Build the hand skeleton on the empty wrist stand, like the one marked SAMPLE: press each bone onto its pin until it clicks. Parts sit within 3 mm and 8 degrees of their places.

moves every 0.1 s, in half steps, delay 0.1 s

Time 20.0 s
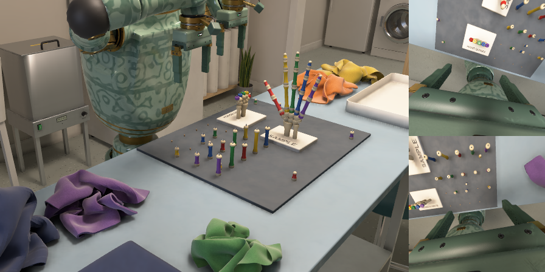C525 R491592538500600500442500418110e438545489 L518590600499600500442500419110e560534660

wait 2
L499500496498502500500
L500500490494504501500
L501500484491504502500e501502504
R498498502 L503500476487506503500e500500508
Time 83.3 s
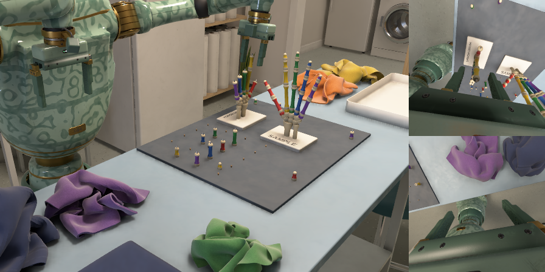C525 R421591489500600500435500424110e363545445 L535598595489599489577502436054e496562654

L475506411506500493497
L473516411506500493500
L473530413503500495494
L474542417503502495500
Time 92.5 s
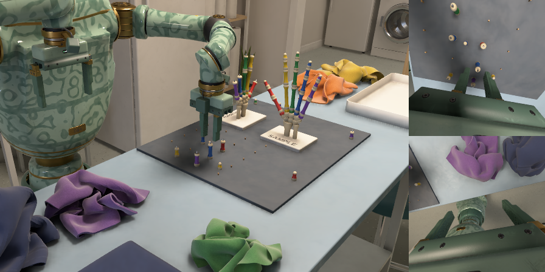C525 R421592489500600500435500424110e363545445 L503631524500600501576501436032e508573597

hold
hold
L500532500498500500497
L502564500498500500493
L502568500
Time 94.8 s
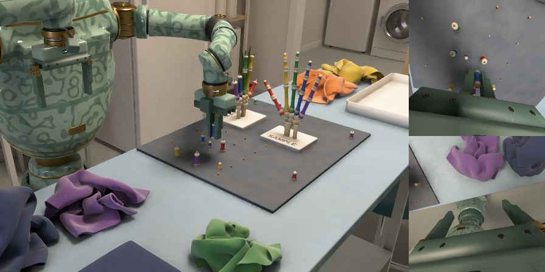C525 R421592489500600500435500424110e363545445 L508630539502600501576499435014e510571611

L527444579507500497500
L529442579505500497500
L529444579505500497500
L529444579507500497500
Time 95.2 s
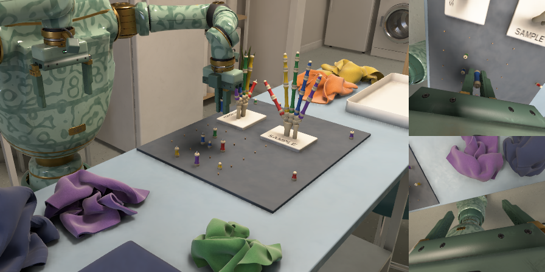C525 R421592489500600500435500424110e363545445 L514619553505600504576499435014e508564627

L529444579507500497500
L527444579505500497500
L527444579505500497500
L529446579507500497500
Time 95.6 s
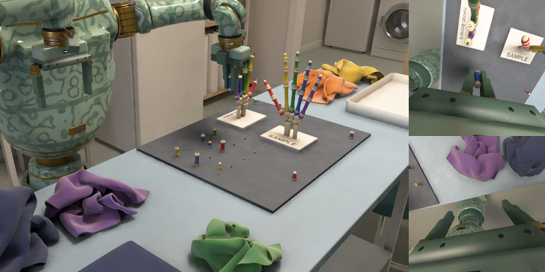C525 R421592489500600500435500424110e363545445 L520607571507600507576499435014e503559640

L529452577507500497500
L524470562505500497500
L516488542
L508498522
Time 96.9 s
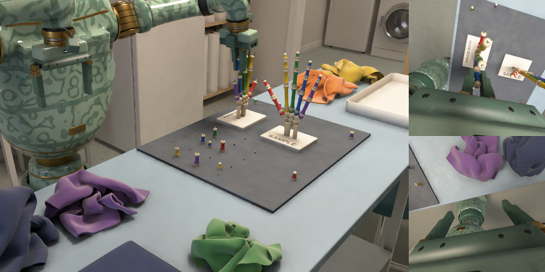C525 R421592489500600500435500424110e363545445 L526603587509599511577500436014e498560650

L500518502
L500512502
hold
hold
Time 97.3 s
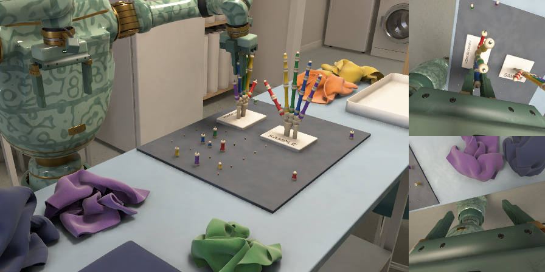C525 R421592489500600500435500424110e363545445 L526605587509599511577500436014e498561650

L500500500500500500500
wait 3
L500500502500500500518
hold
hold
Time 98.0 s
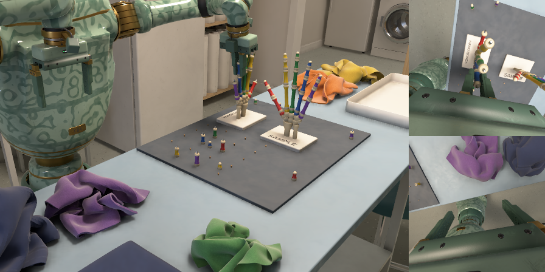C525 R421592489500600500435500424110e363545445 L526605588509599511577500436032e498561650

hold
L498492500500500500522
L498480498
L491476484500500500497
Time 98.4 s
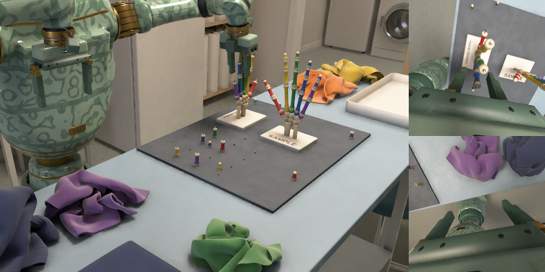C525 R421592489500600500435500424110e363545445 L526604587509599511577500436054e498560650

L477494451
L465514423498500502496
L461528410495500503500
L460534408495500505500
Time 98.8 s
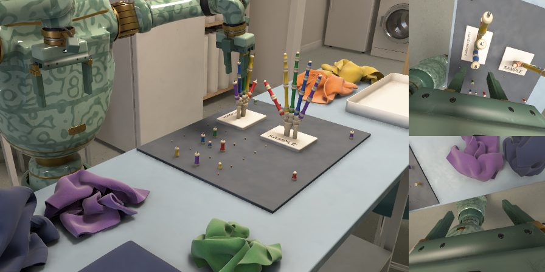C525 R421592489500600500435500424110e363545445 L521605575508599510577500436048e503559639

L458536408495500505500
L459536410495500503494
L460536408493500503500
L460536408493500505497
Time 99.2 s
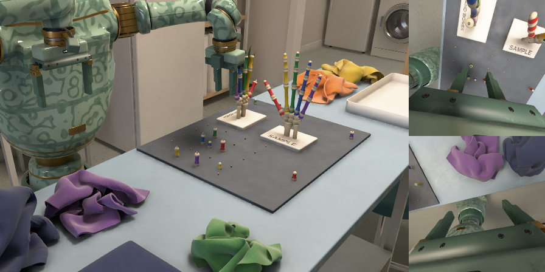C525 R421592489500600500435500424110e363545445 L512613555505600508577501436042e508562622

L460536408495500505500
L460536408495500503497
L460536408493500503500
L460536408493500503496
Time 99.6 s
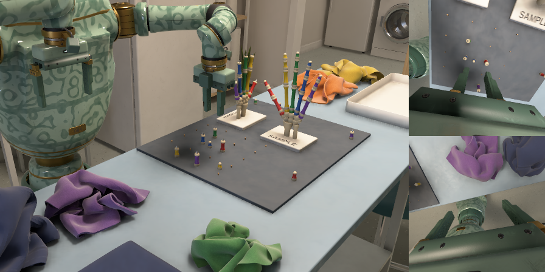C525 R421592489500600500435500424110e363545445 L503621535502600505577501436036e509567603

L460538408493500503500
L463538419493500503500
L475536444
L486528469
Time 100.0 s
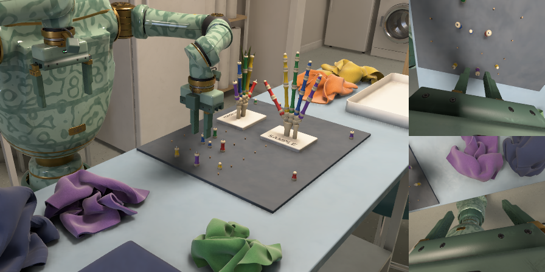C525 R421592489500600500435500424110e363545445 L495629516500600502577501436032e506573587

L495514487
hold
hold
hold
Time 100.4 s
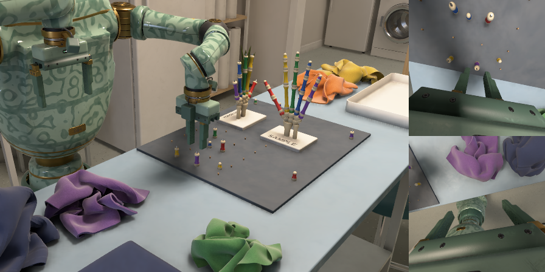C525 R421592489500600500435500424110e363545445 L494632513500600501577500436032e505574585

hold
L500532502500500502497
L499562504498500502493
L500564502498500500500
L500550500
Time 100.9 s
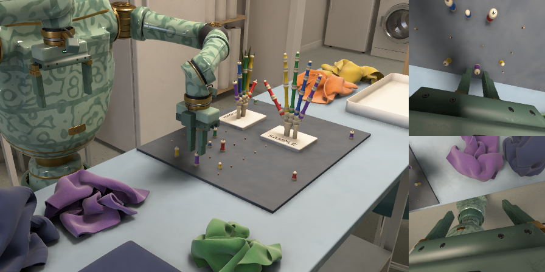C525 R421592489500600500435500424110e363545445 L494641514499600500577501436025e505580586

L500528500
hold
L500500502
L498500502500500500475
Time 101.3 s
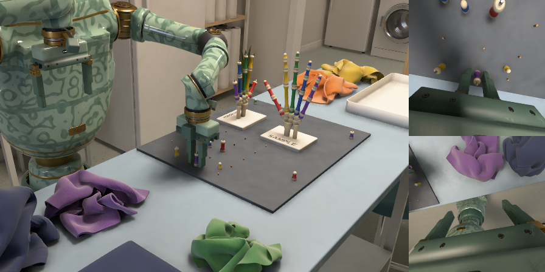C525 R421592489500600500435500424110e363545445 L494646514500600500577500436025e505582586

hold
hold
hold
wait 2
L500480500
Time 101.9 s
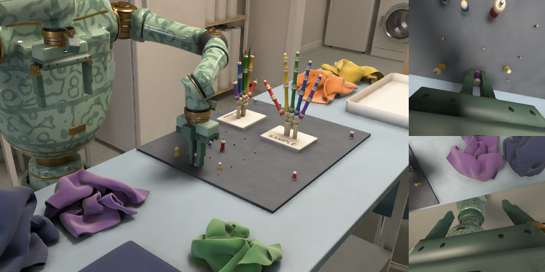C525 R421592489500600500435500424110e363545445 L494646514500600500577500436014e505582586

L501462506
L510450531503500496500
L523446558505500495500
L530446575507500493500
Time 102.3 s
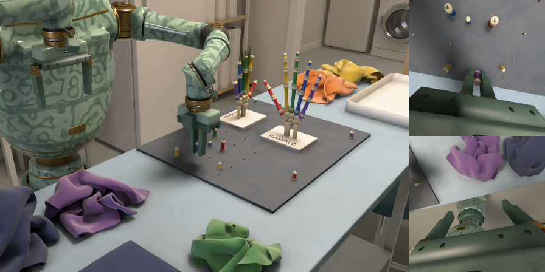C525 R421592489500600500435500424110e363545445 L497636520502600501576499436014e507575591

L532448584509500494500e515464564
L534448584511500494500
L534448584512500492500
L533448586512500492500
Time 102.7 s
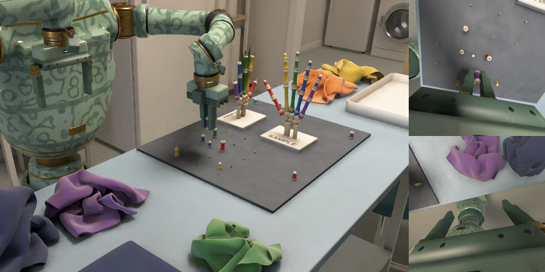C525 R421592489500600500435500424110e363545445 L504625538507599508576500435014e510567606

L533448586510500492500
L534448584510498492500
L534448584512498492500
L532448584512500492500
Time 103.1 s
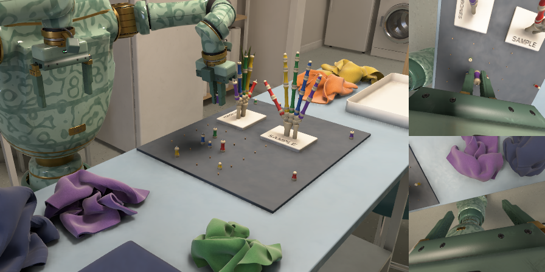C525 R421592489500600500435500424110e363545445 L511614557513598515576499436014e508559622

L531448586510500492500
L533450586512500492500
L534456582512500492500
L527472567509500494500
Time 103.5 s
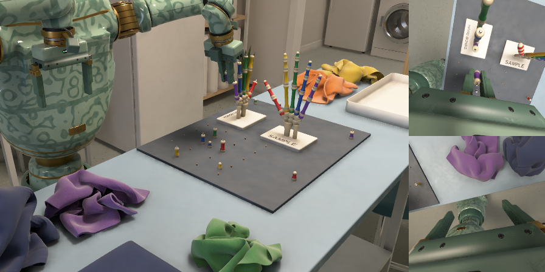C525 R421592489500600500435500424110e363545445 L518603575519596521576500435014e504553636

L519490547
L512498523
hold
L500500502
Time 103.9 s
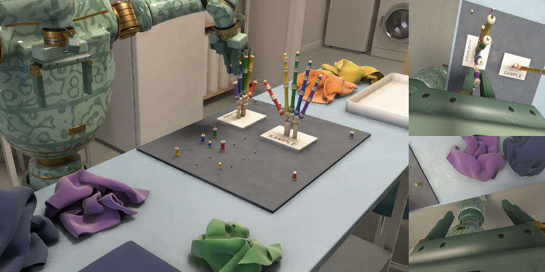C525 R421592489500600500435500424110e363545445 L521602581520595524576500435014e502553641

hold
hold
hold
L500510502
L501522506
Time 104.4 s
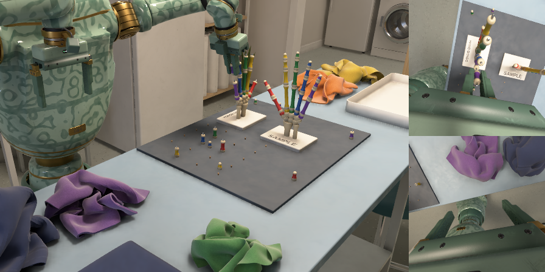C525 R421592489500600500435500424110e363545445 L521603581520595524576500435014e502554641

L503522507
L503520507
L503518507
L503516505
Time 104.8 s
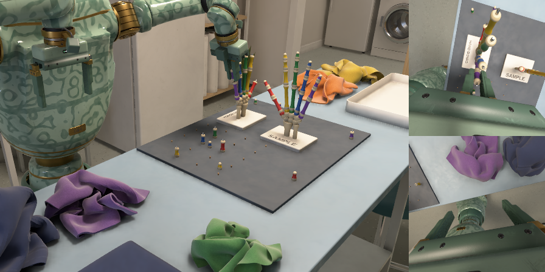C525 R421592489500600500435500424110e363545445 L522608583520595523576500435014e502556642

L501512504
L499506504502498500500
hold
hold
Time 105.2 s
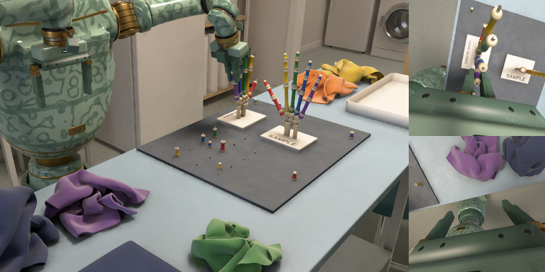C525 R421592489500600500435500424110e363545445 L522609583520595524576500435014e502557642

L500500502500500500500
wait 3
L500500502500500500500
hold
hold
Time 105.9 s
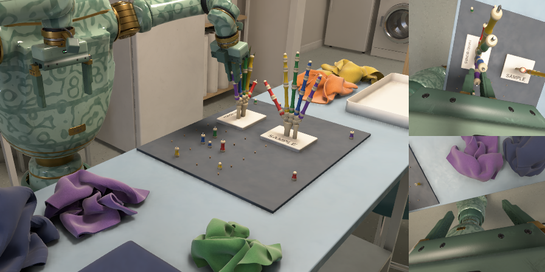C525 R421592489500600500435500424110e363545445 L522609583520595523576500435014e502557642

hold
L500498502500500500518
hold
L500500500500500500522
L496492497
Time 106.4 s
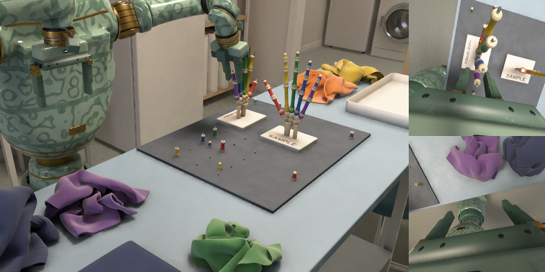C525 R421592489500600500435500424110e363545445 L522609583519595523576500435054e502557643

L493478494502500498495
L488486471498498502500
L483514435490498508494
L481538411487500512500
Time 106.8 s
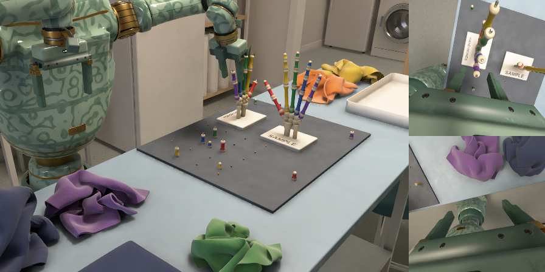C525 R421592489500600500435500424110e363545445 L519609573516597520577501436044e504556637

L481548402485500511494
L480552400483500513500
L480552400483500513494
L481554402481500512500
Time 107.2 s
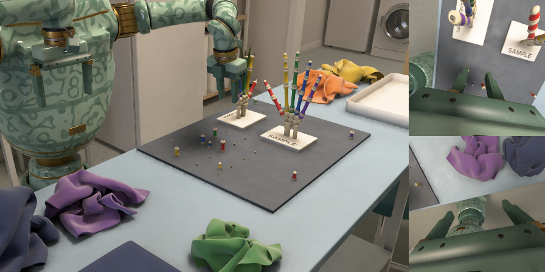C525 R421592489500600500435500424110e363545445 L516619554508599511577501436032e509562621

L481556402481500514500
L483552421483500511500
L488546447491500506500
L493530472
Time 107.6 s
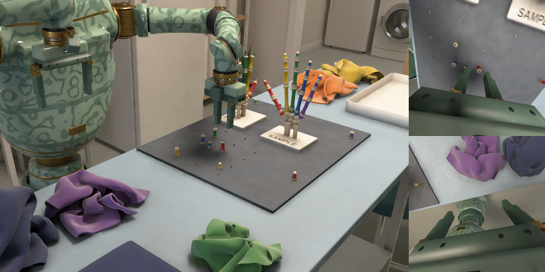C525 R421592489500600500435500424110e363545445 L512631537499600502577501436032e510570609

L496512489
hold
hold
hold
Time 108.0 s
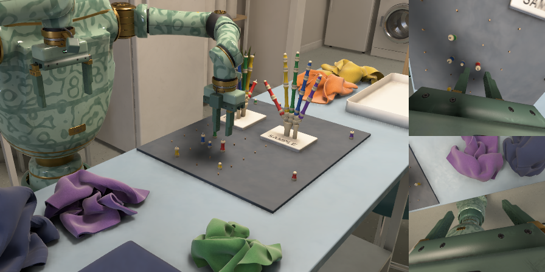C525 R421592489500600500435500424110e363545445 L512632535499600501577501436032e510571608

L502530498498502500496
L503560496496502497492
L502564498
L500550500
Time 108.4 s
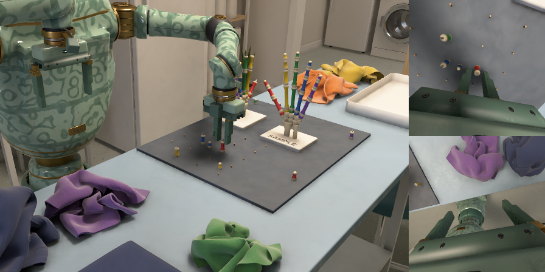C525 R421592489500600500435500424110e363545445 L512643535500600499576499435024e509576607

L500526500500500500500
hold
hold
L498498502500500500476
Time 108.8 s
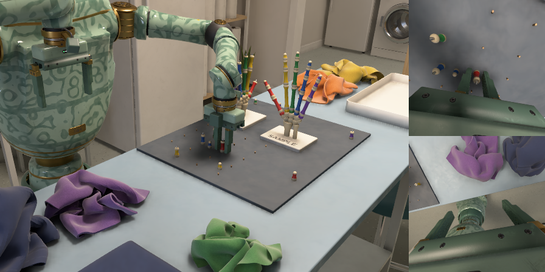C525 R421592489500600500435500424110e363545445 L513646534500600500576500435024e509578607

hold
hold
hold
hold
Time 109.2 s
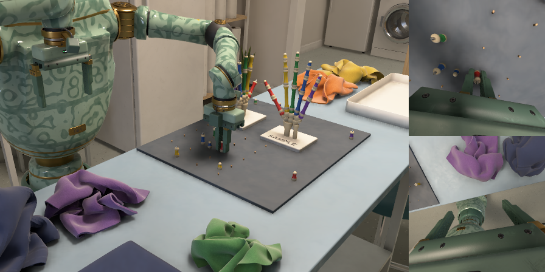C525 R421592489500600500435500424110e363545445 L512646535500600500576500435014e509578607

hold
L500482500
L501462504
L508438520495500503500
L517422538493500507500
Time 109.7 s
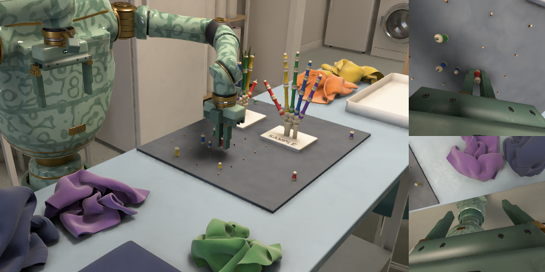C525 R421592489500600500435500424110e363545445 L513640535500600499576499435014e510574610

L521414549492500509500
L524412554492500509500
L526408554490500508500
L523410556490500510500
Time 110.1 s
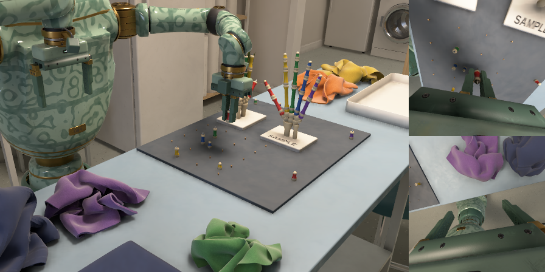C525 R421592489500600500435500424110e363545445 L518621546495600492576499435014e508567625

L525410556492500511500
L525412556492500511500
L525412556492500509500
L527414559490500508500
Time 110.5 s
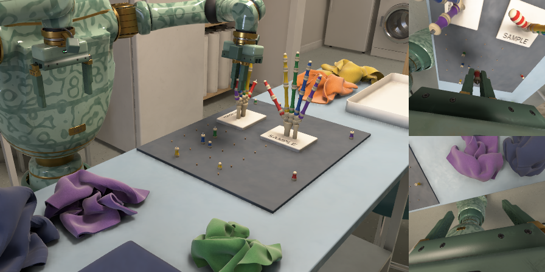C525 R421592489500600500435500424110e363545445 L523602558487598484576499435014e505561636

L530420563490500510500
L532428572489500512500
L537446581487500512500
L541466588487500512500
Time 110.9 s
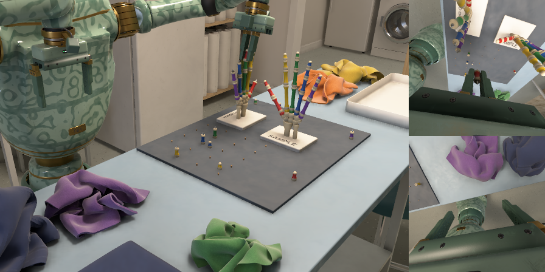C525 R421592489500600500435500424110e363545445 L530585573480595475576499435014e501558644

L544494593487500514500
L544516593487500514500
L541534590487500512500
L538546585490500510500
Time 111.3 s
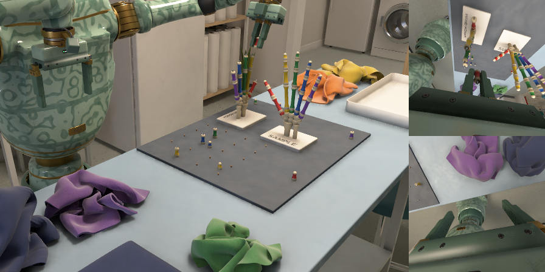C525 R421592489500600500435500424110e363545445 L540585592471589464576499435014e498560651

L538554583490500510500
L533562576487500512500
L517574555487500512500
L502584529488500510500
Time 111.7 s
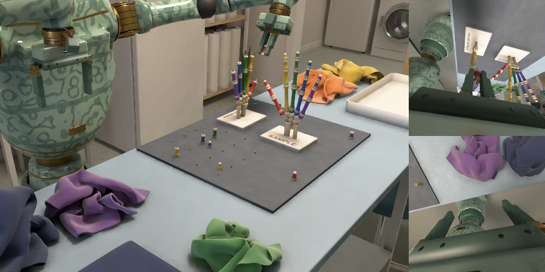C525 R421592489500600500435500424110e363545445 L547597609463582456576500436014e497564652

L489570504490500508500
L482548488495498505500
L486522487
L495504495
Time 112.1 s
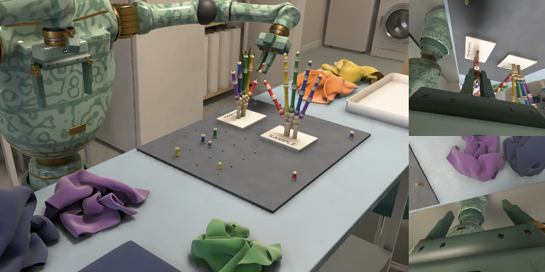C525 R421592489500600500435500424110e363545445 L545611609459577451577500436014e496568654

hold
hold
hold
L496498497500500502500
L495498493500502502500
